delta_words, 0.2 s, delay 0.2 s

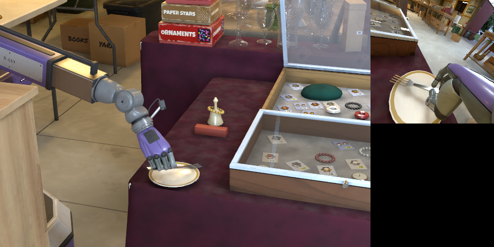R -56 845 1573, 24 96 12, 45 0 -89, 0, tips 17 38 103, 19 58 104, 6 33 85, -9 30 81, -17 30 69. Camera 881, 0 41 91, 100 1 0

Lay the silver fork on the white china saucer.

R down 22 away 1 tipaway 0t500503498i501496497m500500501r500500501l500500500
